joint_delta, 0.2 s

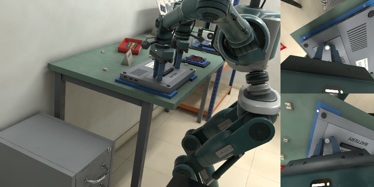R joints 92 5 -88 112 -88 91 -96, 294 56 52, 1 1 -100, -39 92 0, 24. L joints -35 123 30 132 -75 65 97, 333 260 53, 0 -1 -100, 64 -76 1, 25. Torso joints 319. Base. Camera 115 1403 461, 22 -89 -39, -95 -29 12

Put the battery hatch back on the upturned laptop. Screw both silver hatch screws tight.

R497497501498498505196500 L514520477497515482795500 B500500500
